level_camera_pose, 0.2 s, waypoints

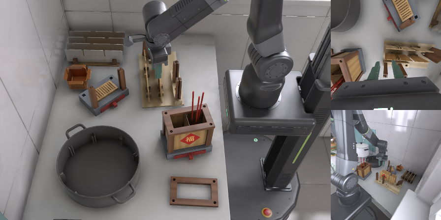R -19 907 864, 0 100 0, -26 0 96, 34. Camera 1893, 1 79 61, 100 -1 0
R495727466500600500474500596034

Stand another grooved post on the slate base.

R507727468501600500484500599034
